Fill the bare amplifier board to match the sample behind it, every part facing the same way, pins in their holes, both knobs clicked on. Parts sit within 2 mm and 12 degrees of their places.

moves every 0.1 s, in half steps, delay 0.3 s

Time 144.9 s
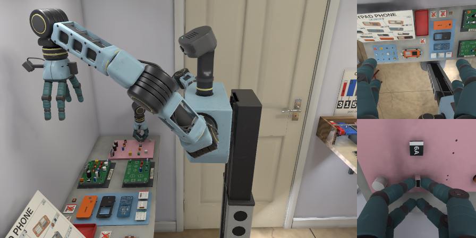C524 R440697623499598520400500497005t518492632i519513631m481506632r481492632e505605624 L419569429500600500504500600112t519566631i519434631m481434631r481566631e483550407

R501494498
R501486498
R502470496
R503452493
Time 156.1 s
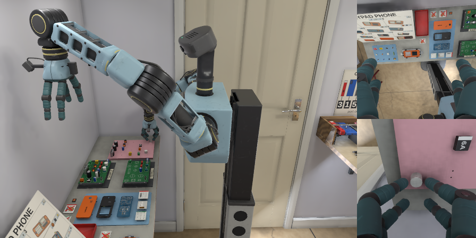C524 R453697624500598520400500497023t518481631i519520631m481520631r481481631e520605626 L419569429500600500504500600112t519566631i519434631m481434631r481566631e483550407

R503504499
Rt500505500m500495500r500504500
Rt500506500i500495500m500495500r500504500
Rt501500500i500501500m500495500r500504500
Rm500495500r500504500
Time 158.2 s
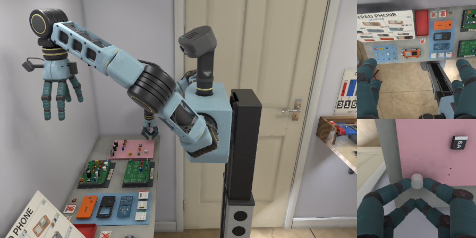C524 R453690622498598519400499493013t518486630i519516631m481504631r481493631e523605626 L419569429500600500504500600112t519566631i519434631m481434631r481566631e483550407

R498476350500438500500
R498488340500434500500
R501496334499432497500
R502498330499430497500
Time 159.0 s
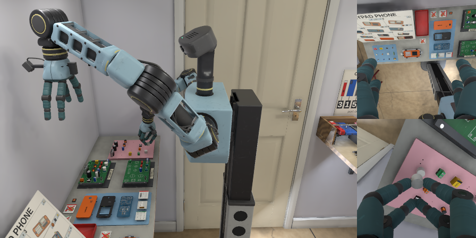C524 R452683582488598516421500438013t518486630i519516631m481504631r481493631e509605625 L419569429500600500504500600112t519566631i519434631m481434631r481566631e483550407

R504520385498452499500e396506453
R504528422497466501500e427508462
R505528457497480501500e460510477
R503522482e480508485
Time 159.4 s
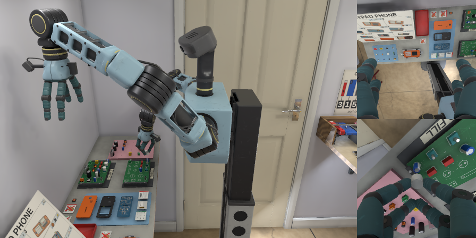C524 R452684559483598512446501416013t518486630i519516631m481504631r481493631e489605619 L419569428500600500504500600112t519566631i519434631m481434631r481566631e483550408

Re493504495
hold
hold
hold
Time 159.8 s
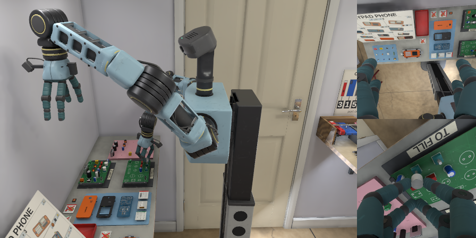C524 R452688553482598509453500412013t518486630i519516631m481504631r481493631e484606616 L419569429500600500505500600112t519566631i519434631m481434631r481566631e483550407

hold
R503502499
R504504502499500502500
R504506502
R504506502500500504500
R504506502
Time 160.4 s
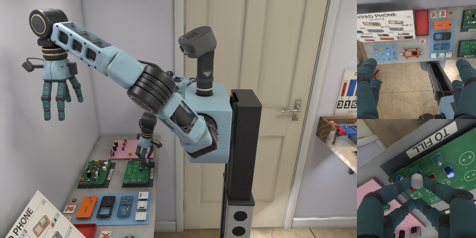C524 R452689553482598509453499412013t518486630i519516631m481504631r481493631e484606616 L419569428500600500504500600112t519566631i519434631m481434631r481566631e483550407

hold
R502504501500500500500
R503504499
R503506499
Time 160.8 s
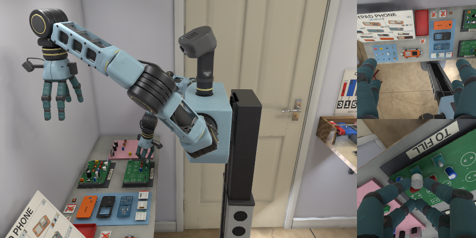C524 R452690553480598509453499412013t518486630i519516631m481504631r481493631e485607616 L419569429500600500504500600112t519566631i519434631m481434631r481566631e483550407

R503506499
R502508501
R502510501
R502512501
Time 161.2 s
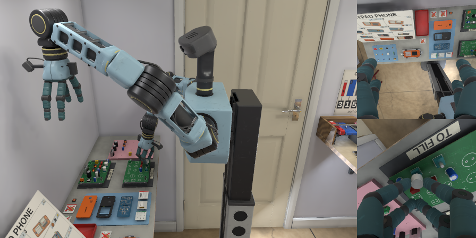C524 R452691553481598509453499412013t518486630i519516631m481504631r481493631e484607616 L419569428500600500504500600112t519566631i519434631m481434631r481566631e483550407

R500510500
R501508498
hold
hold
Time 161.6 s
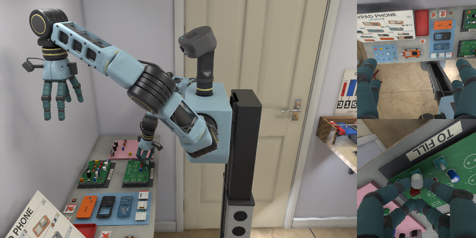C524 R452692554481598509453499412013t518486630i519516631m481504631r481493631e484608615 L419569429500600500504500600112t519566631i519434631m481434631r481566631e483550407

hold
R502500501t500503499i500494498m500494497r500505498
R502498501t500501500i500501500m500501500r500501500
Rt500498500i500502500m500502500r500498500
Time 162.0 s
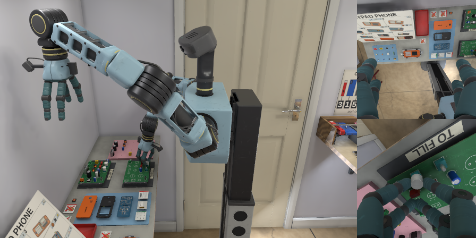C524 R452693553481598509453499412013t518486630i519516631m481504631r481493631e484608615 L419569429500600500504500600112t519566631i519434631m481434631r481566631e483550407

Rt500496500i500504500m500504500r500496500
Rt500494500i500505500m500510500r500490500
Rt500494500i500505500m500512500
Rt500499500i500501500r500492500
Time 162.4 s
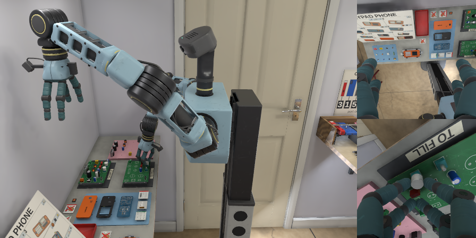C524 R452693553481598509453499412018t518484630i519518631m481507631r481491631e484608615 L419569428500600500504500600112t519566631i519434631m481434631r481566631e483550407

Ri500498500r500496500
hold
hold
R503494499
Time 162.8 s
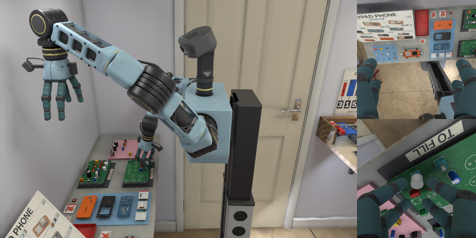C524 R452693553481598509453499412024t518481630i519520631m481518631r481482631e484608615 L419569428500600500504500600112t519566631i519434631m481434631r481566631e483550407

R503490499t500500501
R503486499
R503486499
R503488499
hold
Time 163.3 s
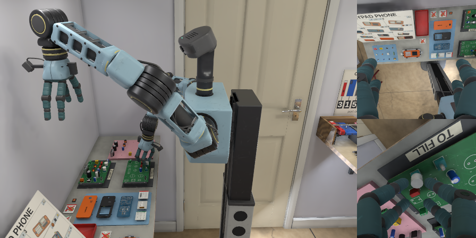C524 R452692553481598509453499412022t518481631i519519631m481519631r481481631e484608615 L419569428500600500504500600112t519566631i519434631m481434631r481566631e483550407

hold
hold
hold
Rt500506500i500496500m500495500r500505500
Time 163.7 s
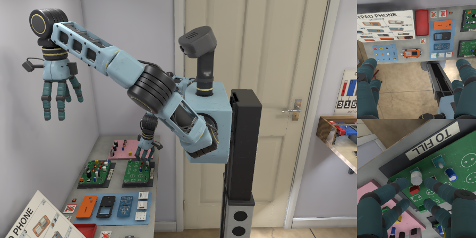C524 R452690553481598509453499412022t518481631i519519631m481519631r481481631e484607616 L419569428500600500504500600112t519566631i519434631m481434631r481566631e483550407

hold
Rt500506499i500496500m500495500
Rt500506499i500496500m500495500r500505500
Rt500506500i500496500m500495500r500505500
Rt500502500i500496500m500495500r500505500
Rt500498500i500501500m500495500r500505500
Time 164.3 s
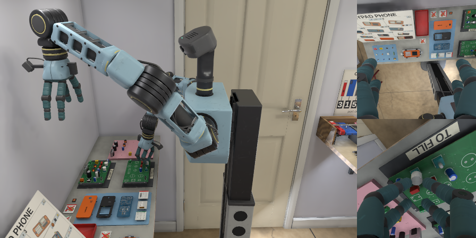C524 R452690553481598509453499412012t518487631i519515631m481514631r481486631e484607616 L419569428500600500504500600112t519566631i519434631m481434631r481566631e483550407

Rm500495500r500505500
Rm500495500r500505500
Rt500504499i500495499m500496498r500503498
Rt500510496i500486495m500488493r500511494
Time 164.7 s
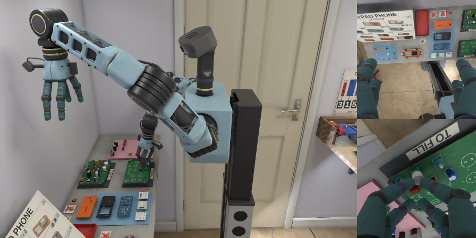C524 R452690553481598509453499412010t518488631i519514631m481508631r481492631e484607616 L419569428500600500504500600112t519566631i519434631m481434631r481566631e483550407

Rt500515494i500479491m500481489r500519489
Rt500508496i500487494m500487493r500513493
Rt500507497
Rt500508497i500487494m500486493r500514493
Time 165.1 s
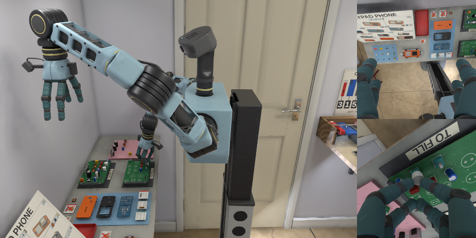C524 R452690553481598509453499412001t518492630i519509630m481505630r481494630e484607616 L419569428500600500504500600112t519566631i519434631m481434631r481566631e483550407

R503502499t500505498i500491496m500490495r500510495
R503504499t500507497i500489495m500488494r500512494
R503508499t500508496i500487494m500486492r500514492
R502512501t500510496i500485493m500483491r500517491
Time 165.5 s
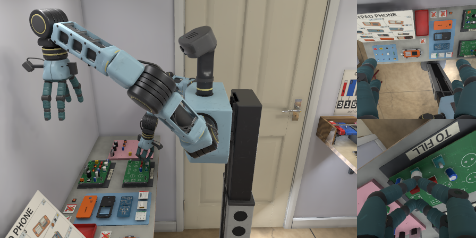C524 R452690553481598509453499412000t518493630i519509629m481505630r481494630e484607616 L419569429500600500504500600112t519566631i519434631m481434631r481566631e483550407

R502516501t500511495i500483492m500481490r500519490
R502518501t501512494i500482491m500481489r500519489
hold
R500510500
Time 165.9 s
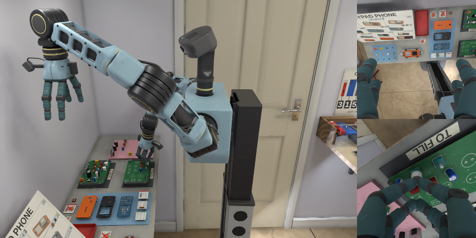C524 R452690553481598509453499412000t518492630i519509629m481505630r481494630e484607616 L419569428500600500505500600112t519566631i519434631m481434631r481566631e483550407

R502502501
R503498499
R503498499
R503498499
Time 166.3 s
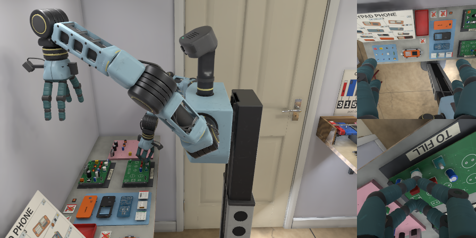C524 R452691553481598509453499412001t518492629i519509629m481505630r481494630e484608616 L419569428500600500504500600112t519566631i519434631m481434631r481566631e483550408

hold
Rt500510496i500485493m500484491r500516492
Rt500505498i500491496m500490495r500510495
Rt500504499i500493497m500492496r500508496
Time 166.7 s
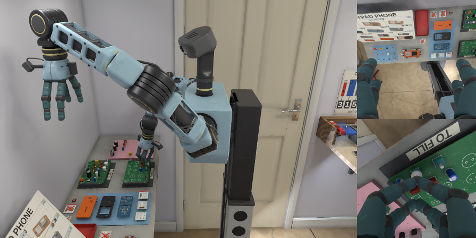C524 R452690553481598509453499412001t519492629i519509630m481505630r481494630e484608616 L419569429500600500504500600112t519566631i519434631m481434631r481566631e483550407

Rt500502499i500495498m500494497r500506497
R503498499t500497500i500500499m500501499r500499499
Rt500492502i500506501m500509501r500491501
Rt500490502i500509502m500512501r500489501
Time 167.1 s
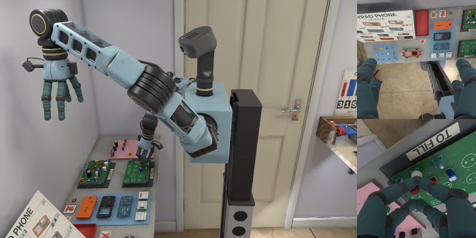C524 R453690553481598509453499412001t519492630i519509630m481506630r481494630e484608616 L419569429500600500504500600112t519566631i519434631m481434631r481566631e483550407

R502498501
Rt500496500i500505501
R502496501
R500490500
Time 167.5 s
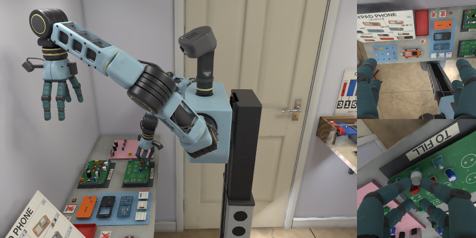C524 R453690553481598509453499412016t519483631i519516631m481515631r481485631e484608616 L419569428500600500504500600112t519566631i519434631m481434631r481566631e483550407

R498482504
R494472510
R482470534500502500500
R463474565500504500500
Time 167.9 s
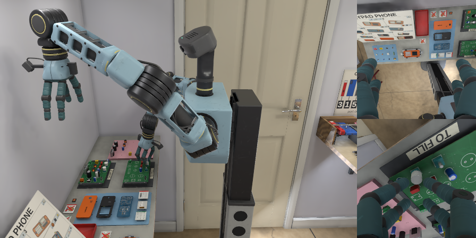C524 R452689553481598509453499412020t519482631i519518631m481518631r481482631e485607616 L419569428500600500504500600112t519566631i519434631m481434631r481566631e483550407

R444484596500508500500
R429492620500508500500
R421496636500510500500
R416498643500508500500
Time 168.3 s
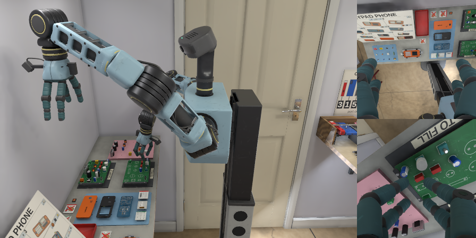C524 R446685563481598509451499413020t519482631i519518631m481518631r481482631e491605620 L419569428500600500504500600112t519566631i519434631m481434631r481566631e483550407

R415498645502510501500
R415498645503510499500e507490505
R415496645503510499500
R415496645502510501500
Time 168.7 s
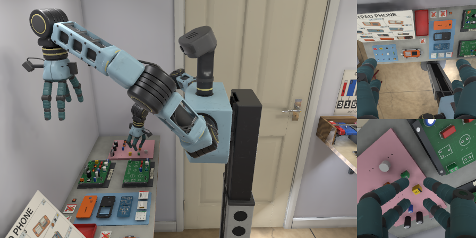C524 R435685582482598509448499415020t519482631i519518631m481518631r481482631e500604623 L419569429500600500504500600112t519566631i519434631m481434631r481566631e483550407

R417500639502510501500
R420506632502508501500
R436520610502508501500
R453534578
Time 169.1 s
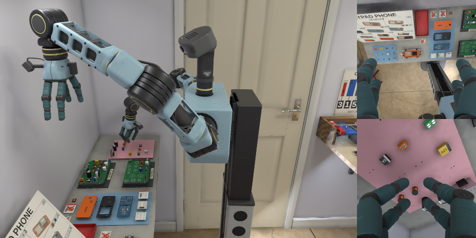C524 R422685604484598510443499418020t519482631i519518631m481518631r481482631e498603622 L419569429500600500504500600112t519566631i519434631m481434631r481566631e483550407

R472548547
R487554521
R497548507
R500536500
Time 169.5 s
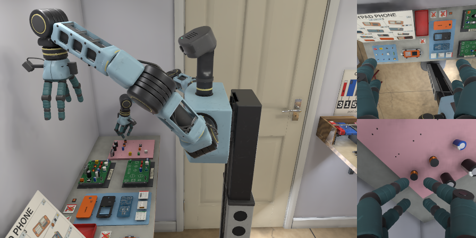C524 R413689619485598511440499420020t519482631i519518631m481518631r481482631e492605620 L419569429500600500505500600112t519566631i519434631m481434631r481566631e483550407

R503522499
hold
hold
hold
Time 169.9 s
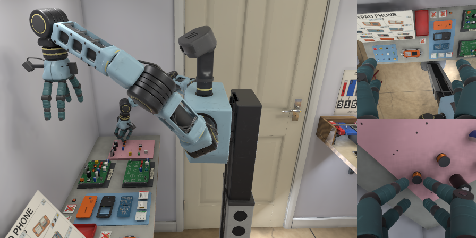C524 R412696620484598511440500420020t519482631i519518631m481518631r481482631e489607619 L419569429500600500504500600112t519566631i519434631m481434631r481566631e483550407

hold
R501500498t500505500i500494500m500495500r500505500
R501502498
Rt500505500m500495500r500505500
R501500498m500494500r500505500
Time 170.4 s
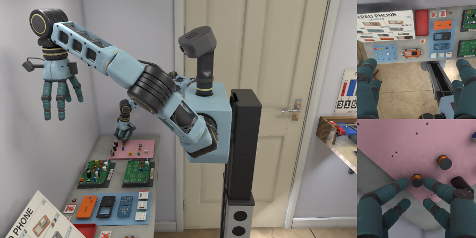C524 R412697620484598512440500420018t519483631i519517631m481517631r481483631e489607619 L419569429500600500504500600112t519566631i519434631m481434631r481566631e483550407

Rt500499500i500499500m500495500r500505500
Rt500499500i500499499m500495500r500505500
Rm500494500r500505500
Rm500495500r500505500
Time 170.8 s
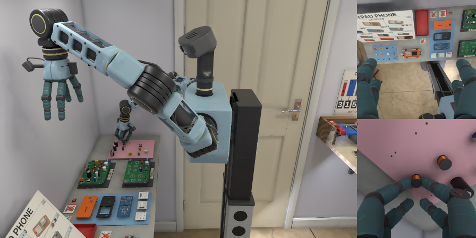C524 R412697620484598512440500420012t519486631i519514632m481511631r481489631e489608618 L419569429500600500504500600112t519566631i519434631m481434631r481566631e483550407

Rt500504499i500494498m500496498r500504498
Rt500507497i500489496m500493495r500508495
Rt500509496i500487495m500490494r500510494
Rt500508497
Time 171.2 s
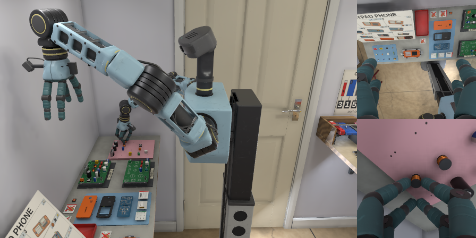C524 R412697620484598512440500420013t519485631i519514631m481507632r481493632e489608618 L419569429500600500504500600112t519566631i519434631m481434631r481566631e483550407

R503494499
R503486497i500487495
R503470497e501482503
R504452491e509478506
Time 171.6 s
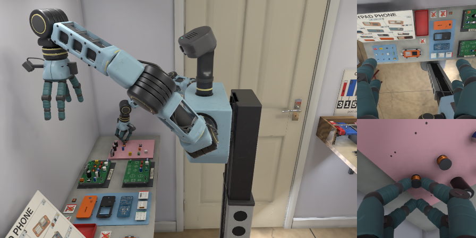C524 R412697620484598512440500420010t519487631i519513631m481506630r481494630e489608618 L419569429500600500504500600112t519566631i519434631m481434631r481566631e483550407

R511434472
R521428444
R534434406
R545450374
